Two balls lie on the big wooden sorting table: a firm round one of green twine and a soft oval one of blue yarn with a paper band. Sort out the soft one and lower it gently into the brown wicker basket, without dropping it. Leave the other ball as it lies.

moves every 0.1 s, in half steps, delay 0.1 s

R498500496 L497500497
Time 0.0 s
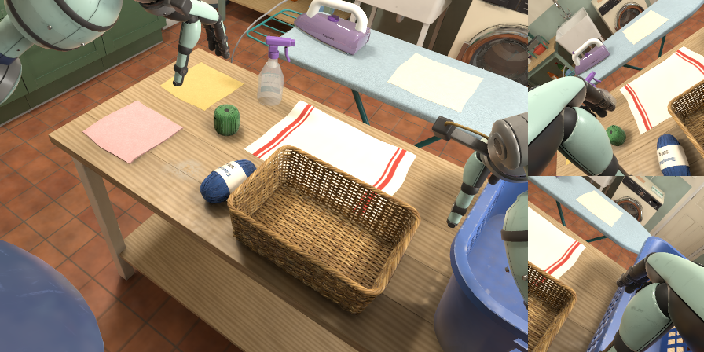C547 R584610346500600499558501582096t515488623i521606624m504606625r487607622e583603254 L480598404501600500443500418096t515512623i521394624m504394625r487393622e395593381

L502514504500494500500
L507536515498484501500
L510554522497474499500
L511564526497466499500
L511566524497464499500
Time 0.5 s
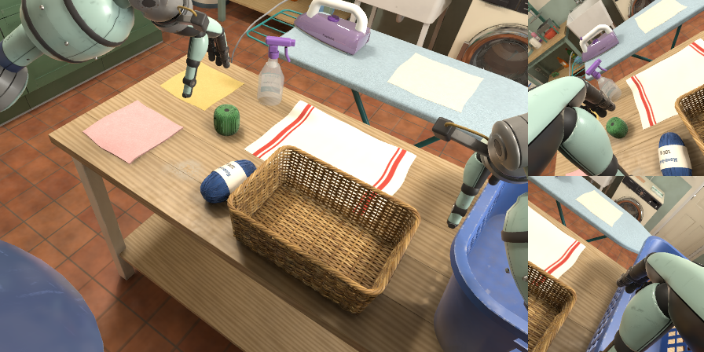C547 R584610346500600499558501582096t515488623i521606624m504606625r487607622e583603254 L482607408501600498456499410096t515512623i521394624m504394625r487393622e396596382

L510562522497464499500
L508560518497464499500
L509558516497464499500
L509558516496464502500e544520505
L509558516496464502500e543516503
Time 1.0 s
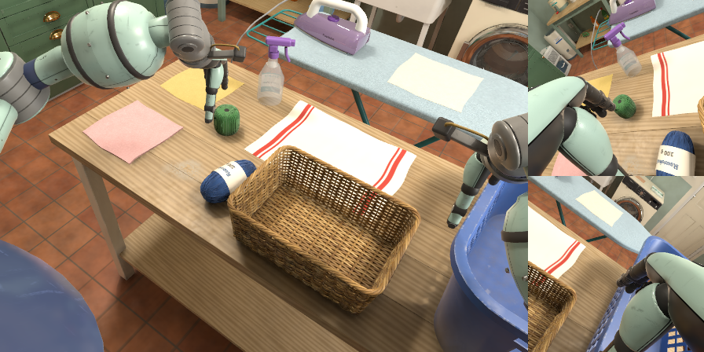C547 R584610346500600499558501582096t515488623i521606624m504606625r487607622e583603254 L485625414502600495490495401096t515512623i521394624m504394625r487393622e401602384

L508558514497464499500e543522503
L508558512497464499500e547532503
L507558510497464499500e547522501
L506560508497464499500e546510499
L506560508497464499500e548520498
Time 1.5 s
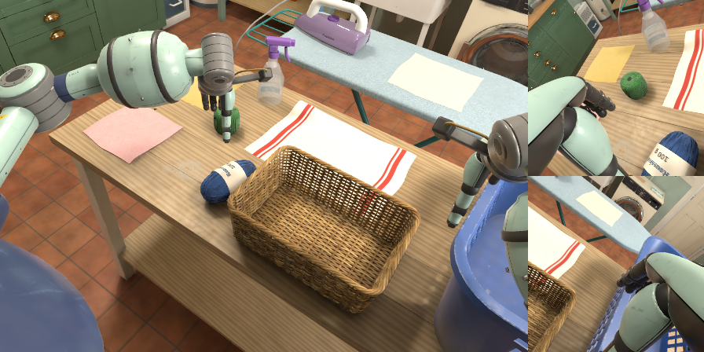C547 R584610346500600499558501582096t515488623i521606624m504606625r487607622e583603254 L487642419504600493525492404096t515512623i521394624m504394625r487393622e409607385

L509562505497464499500e551522497
L508570503496464502500e555518495
L507570501498466501500e557524494
L505566498497470499500e552532494
L503556497497476499500e541534493
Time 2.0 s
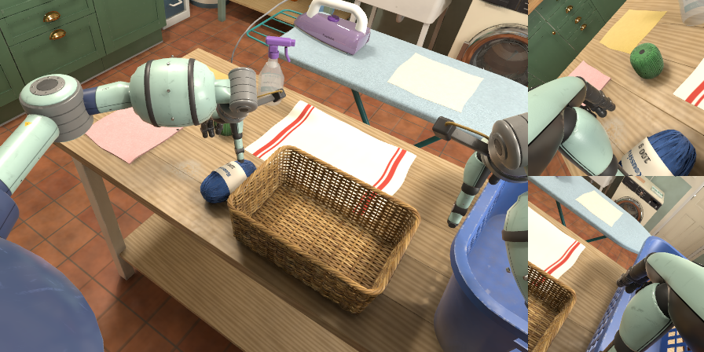C547 R584610346500600499558501582096t515488623i521606624m504606625r487607622e583602254 L490661420506599491556489418096t515512623i521394624m504394625r487393622e418611384

L502534495500484500500
R497496497 L500512496500494500500
hold
hold
hold
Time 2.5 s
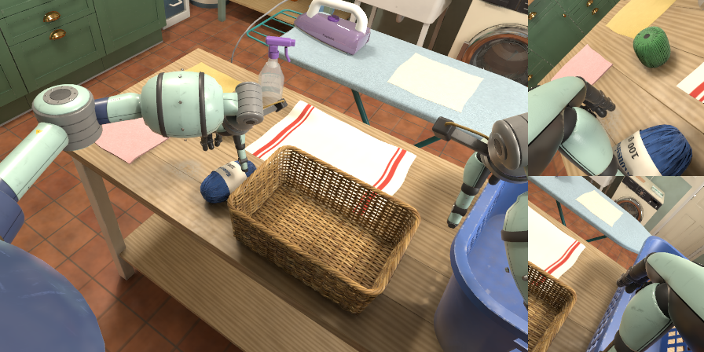C547 R584610346500600499558501582096t515488623i521606624m504606625r487607622e583603254 L491668420507599491564488424096t515512623i521394624m504394625r487393622e421616384

hold
hold
L498498495
hold
L496498495
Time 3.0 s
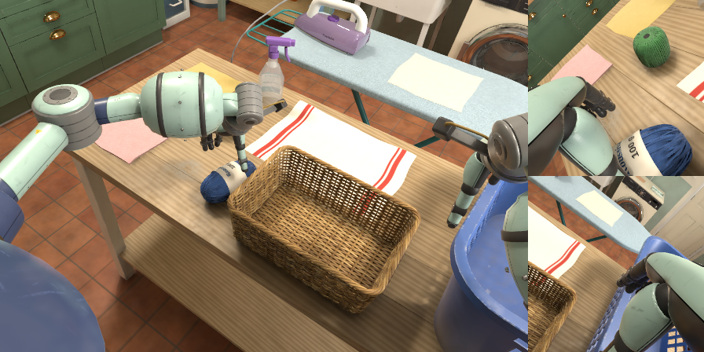C547 R584610346500600499558501582096t515488623i521606624m504606625r487607622e583603254 L491668420507599491564488424096t515512623i521394624m504394625r487393622e421616384

hold
hold
L500526491
L503554488
L504572485
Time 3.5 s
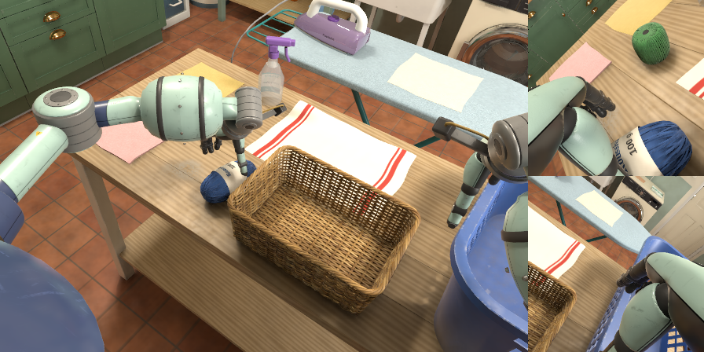C547 R584610346500600499558501582096t515488623i521606624m504606625r487607622e583603254 L491672419507599491564488424096t515512623i521394624m504394625r487393622e421617384

L505574487
L504562489
L503544492e529522491
L501522493
hold
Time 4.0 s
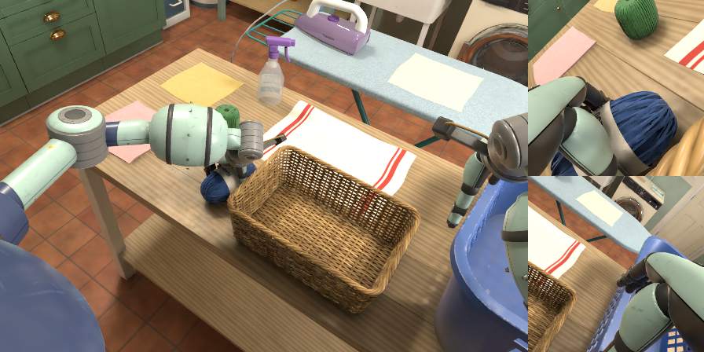C547 R584610346500600499558501582096t515488623i521606624m504606625r487607622e583603254 L492688417507599491564488424096t515512623i521394624m504394625r487393622e423626382

hold
L497498497
hold
hold
Lt500497501i500503501m500503500r500504500
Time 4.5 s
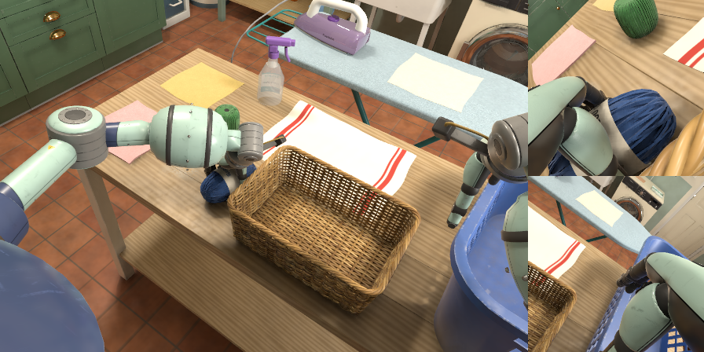C547 R584610346500600499558501582096t515488623i521606624m504606625r487607622e583603254 L492689417507599491564488424096t515512623i521394624m504394625r487393622e423626382

Lt500494501i500507501m500507500r500507500
Lt500491501i500509501m500510500r500510500
Lt500489500i500510500m500511500r500510500
Lt500489500i500510500m500511500r500510500
Lt500489500i500510500m500511500r500510500
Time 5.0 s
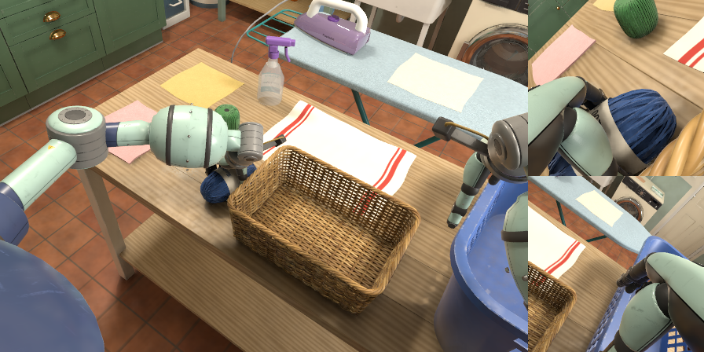C547 R584610346500600499558501582096t515488623i521606624m504606625r487607622e583603254 L492689417507599491564488424080t515500624i521406625m504406625r488405622e423626382

Lt500499500i500499500m500510500r500511500
Lt500484501i500506501m500502500r500502500
Lt500468497i500514500m500504499r500503500
Lt501456493i499522499m500507499r500504500
L497486499t501461493m500510499
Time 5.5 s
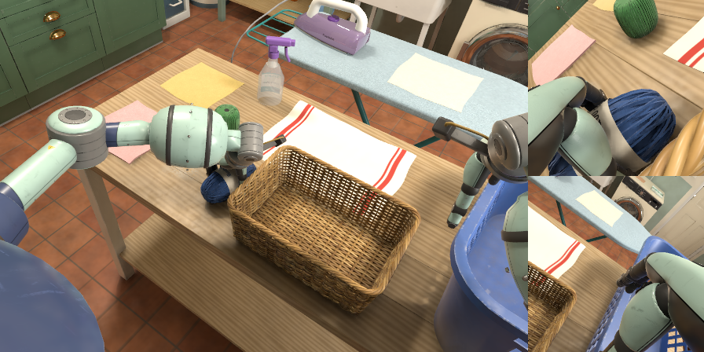C547 R584610346500600499558501582096t515488623i521606624m504606625r487607622e583603254 L492689417507599491564488424067t516493624i521411626m504411625r487411622e423626382

L494462501t502462492i499525497m500515498r501507500
L493434503t502467493i500526497m501516498r501508500
L492410506t501472494i500522497m501513498r501508500
L491398504500502500500t500481497i500514499m501506499r500504500
Re497506517 L492392501500508500500t499490499i500507500m500502500e509438500
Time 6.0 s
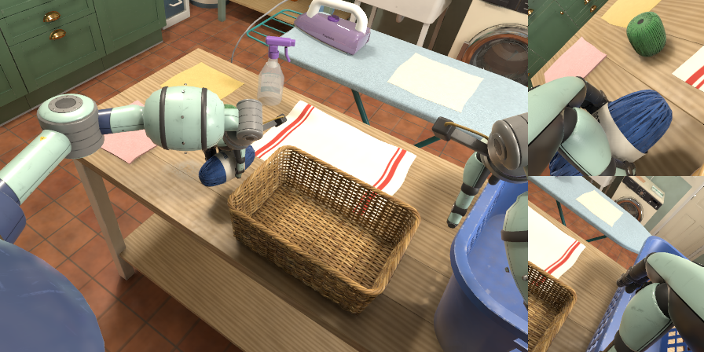C547 R584610346500600499558501582096t515488623i521606624m504606625r487607622e583603254 L491673418507599491564488424051t516483624i521418625m504417625r488417622e422620383

L497392499500514500500t499496500i500503500m499500500e509412496
L501390497500518500500t499500500i500501500m500499500e512418492
L503402492500518500500t499502500i500499500m500498500e517436490
L508418488500516500500t499497500i500505500m500505500r500501500e523442488
L508446490498512501500t500497500i500505500m500505500e526466489
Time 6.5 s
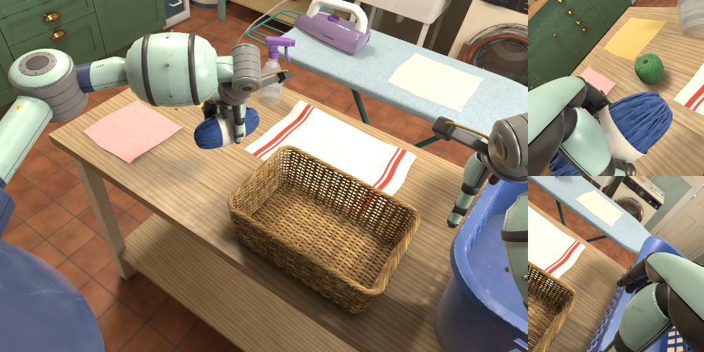C547 R584610346500600499558501582096t515488623i521606624m504606625r487607622e583603254 L492645418506599490552488415055t515486624i521417626m504416625r487417622e419599383

L504474494t500497500i500504500m500503500
Lt500497500i500502500m500501500
Lt500497500
L498500496t500498500
hold
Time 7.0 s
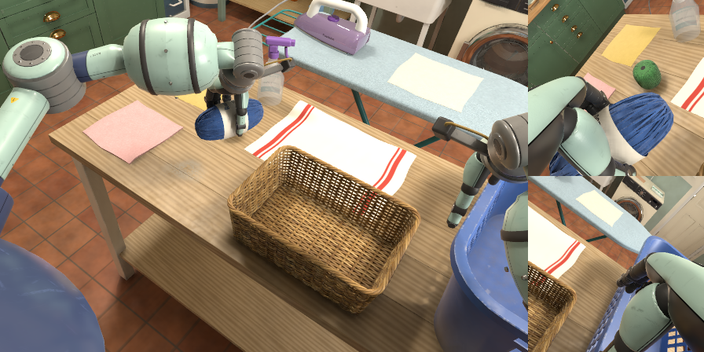C547 R584610346500600499558501582096t515488623i521606624m504606625r487607622e583603254 L493640418506599489549488414055t515487625i521418626m504418626r487417622e419594382

Li500501500
Lt501497500
L498498495
Li500503500
L498498496t500495500
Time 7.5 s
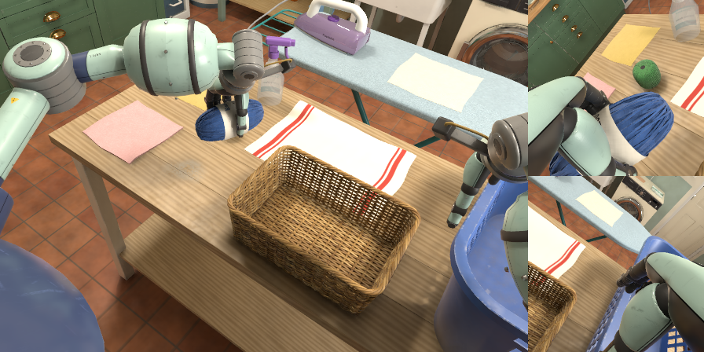C547 R584610346500600499558501582096t515488623i521606624m504606625r487607622e583603254 L493640417506599489549488413056t515488625i521418626m504418626r487417622e420594382

hold
L500496496t500494499i499504499
L508478488502506499500
L521460478502512499500e536476488
L542460461500516500500i500503500e550466480
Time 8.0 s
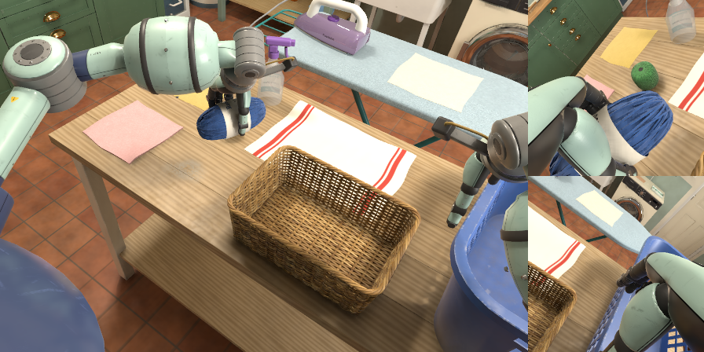C547 R584610346500600499558501582096t515488623i521606624m504606625r487607622e583603254 L494638416506599490546488412056t516488624i521418625m504417626r487417622e420593381

L560472447500520500500t499496500e563478478
L568498441500522500500i500502500
L569524443500524500500t499497500r500500499
L564546447500524500500
L560556449500522500500
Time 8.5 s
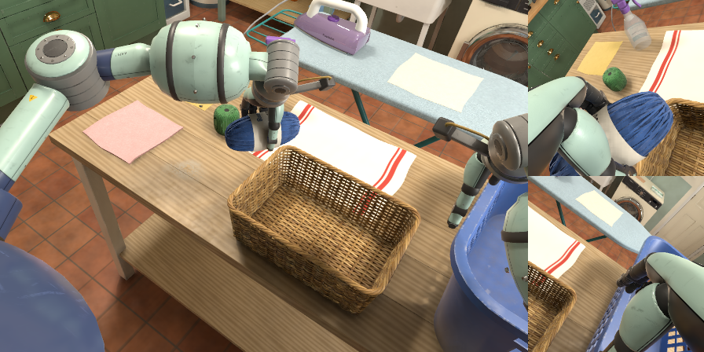C547 R584610346500600499558501582096t515488623i521606624m504606625r487607622e583603254 L512637402503599489527488404056t515488624i521418625m504417626r487417621e431588377

L555562451500522500500e556538488
L552568455500522500500t500496500r500500501e553540487
L546572460500520500500
L541578464499518498500
L534584469499514498500t500495500i500503500
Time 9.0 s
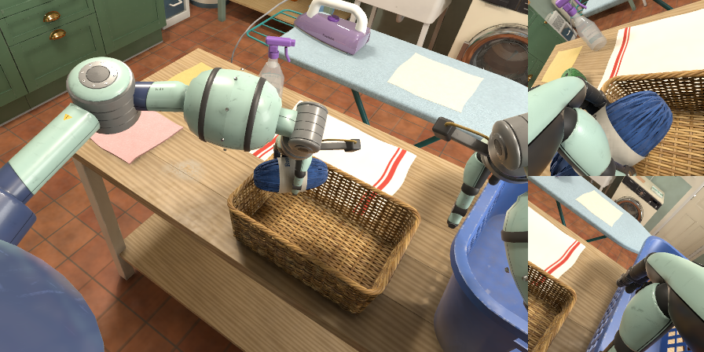C547 R584610346500600499558501582096t515488623i521606624m504606625r487607622e583603254 L527656391500599488507488401057t515489624i521417625m504417626r487416622e444597375

L528586474500512500500t500494500i500504500
L521580479
L513570485
L505554491
L502542495501500497500
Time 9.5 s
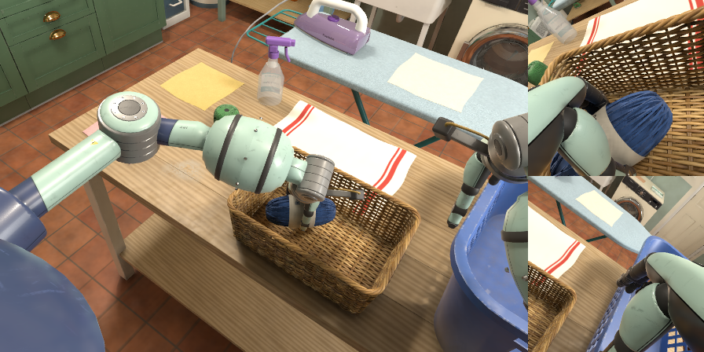C547 R584610346500600499558501582096t515488623i521606624m504606625r487607622e583603254 L534679386499599488500488401056t515488624i521417625m504417626r487416622e451610373

L500532496
L497524497
L497516497
L497514497
hold
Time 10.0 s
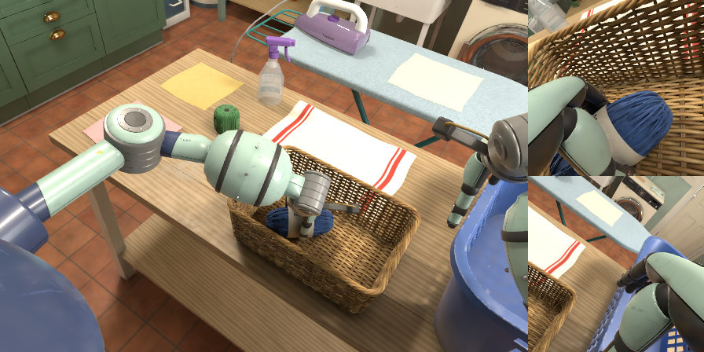C547 R584610346500600499558501582096t515488623i521606624m504606625r487607622e583603254 L534687385500599488500488401056t515488624i521417625m504417626r487416622e452616372

L497502497i500503500
Lt501496500
Li500502500
Lt500497500
Lt500499500i500501500m500501500
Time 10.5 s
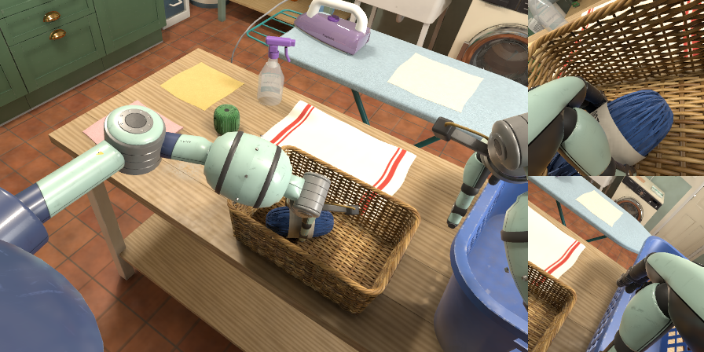C547 R584610346500600499558501582096t515488623i521606624m504606625r487607622e583603254 L534687385500599488500488401056t515488624i521418625m504417626r487416622e452616372

Lt499500500i500499500m500499500
Lt500501500r500499500
Li500499500m500499500r500498500
Lt500501500i500499500m500498500r500498500
Lt500503500i500497500m500497500r500496500
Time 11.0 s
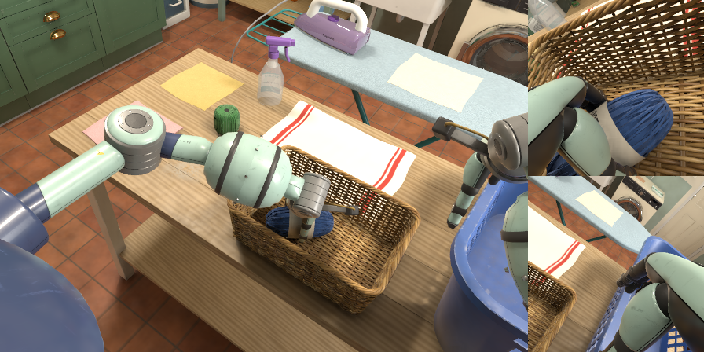C547 R584610346500600499558501582096t515488623i521606624m504606625r487607622e583603254 L534687385500599488500488401059t515490624i521416625m504416626r487415622e452616372

Lt500507500i500494500m500494500r500493500
Lt500512500i500491500m500491500r500491500
Lt500511500i500490500m500490500r500490500
Lt500510500i500491500m500489500r500490499
Lt500509499i500490499m500489499r500489499
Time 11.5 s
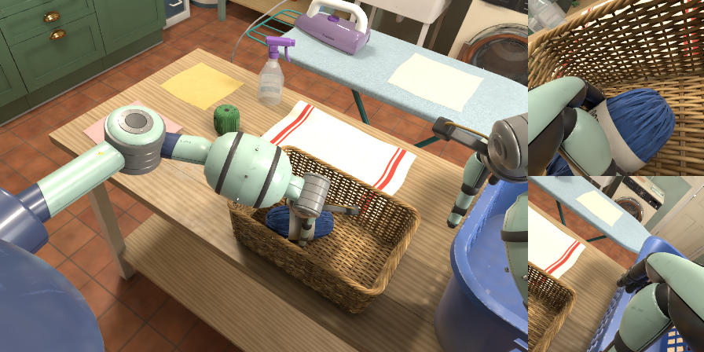C547 R584610346500600499558501582096t515488623i521606624m504606625r487607622e583603254 L534688385500599488500488401083t515503624i521405626m504405626r487403622e452616372

Lt500508499i500491499m500491500
Lr500495500
hold
hold
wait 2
L499494498
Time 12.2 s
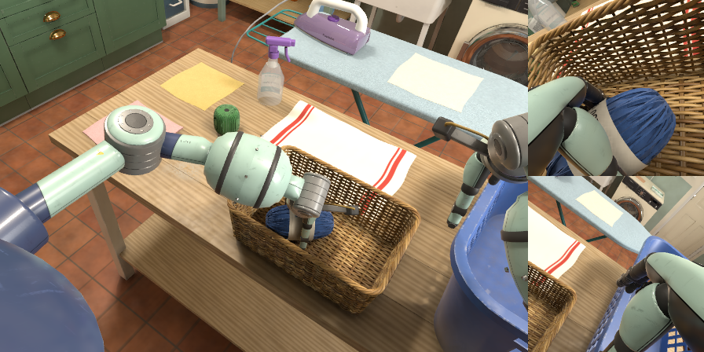C547 R584610346500600499558501582096t515488623i521606624m504606625r487607622e583603254 L534687385500599488500488401096t515512623i521394624m504394626r487393622e452616372

L499478498
L498456496
Re497506517 L496434495e506470495
L496418495e506460495
Re495500513 L495408494503500501500e506460495
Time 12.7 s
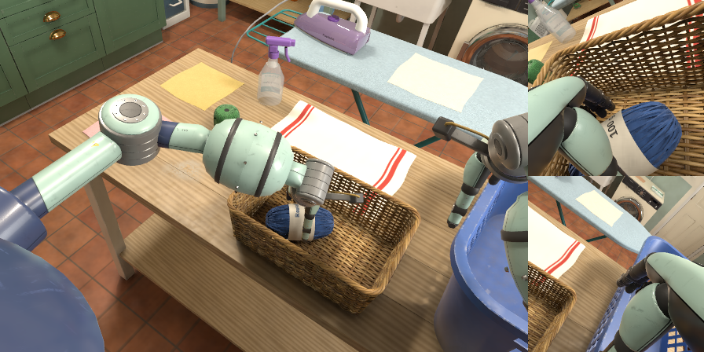C547 R584610346500600499558501582096t515488623i521606624m504606625r487607622e583603254 L534676385500599489500489401096t515512623i521394624m504394626r487393622e451611372

L490406492505500502500e506462493
L484404488511500500500e498454495
L475410483515500500500
L462422478515500500500
L453436473513500501500
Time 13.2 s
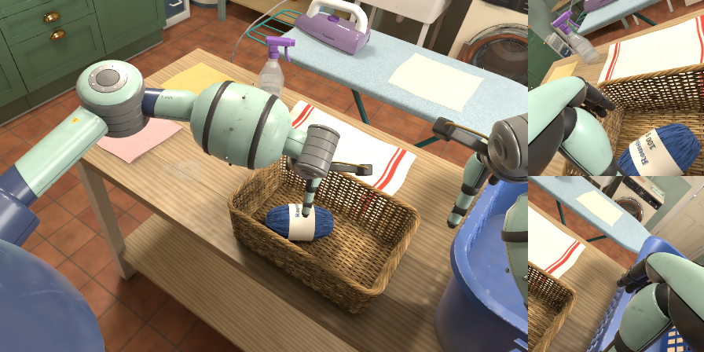C547 R584610346500600499558501582096t515488623i521606624m504606625r487607622e583603254 L530651383500600498500498400096t515512623i521394624m504394626r487393622e448596372

L454456475512500501500
L461472476507500501500
L476486486
hold
hold
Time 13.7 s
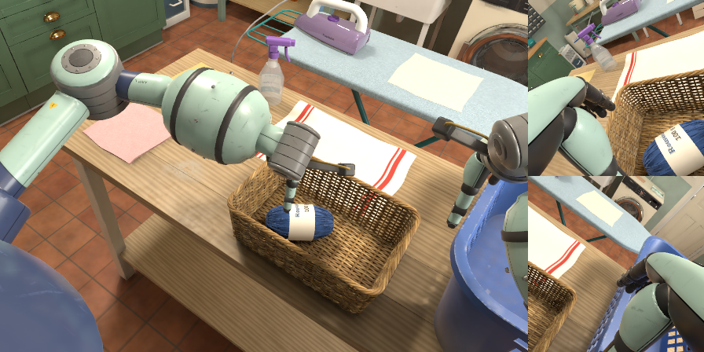C547 R584610346500600499558501582096t515488623i521606624m504606625r487607622e583603254 L521642378500600505500505400096t515512623i521394624m504394626r487393622e441589374

hold
hold
hold
hold
L497498497
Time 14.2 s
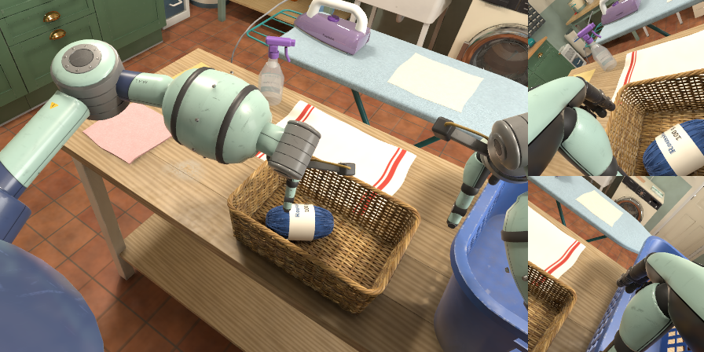C547 R584610346500600499558501582096t515488623i521606624m504606625r487607622e583603254 L521642378500600505500505400096t515512623i521394624m504394626r487393622e441589374

hold
hold
hold
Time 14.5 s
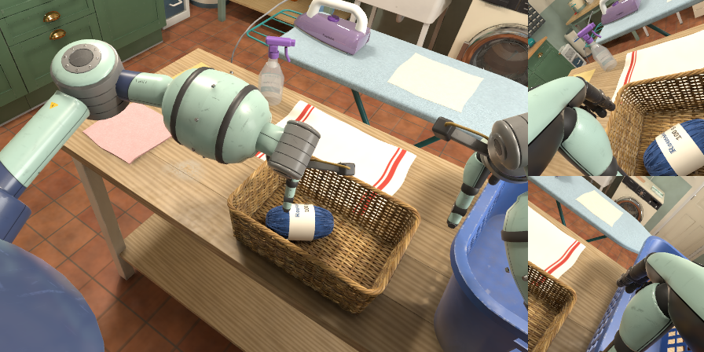C547 R584610346500600499558501582096t515488623i521606624m504606625r487607622e583603254 L521642378500600505500505400096t515512623i521394624m504394626r487393622e441589374

hold
hold
hold
hold
hold
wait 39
done
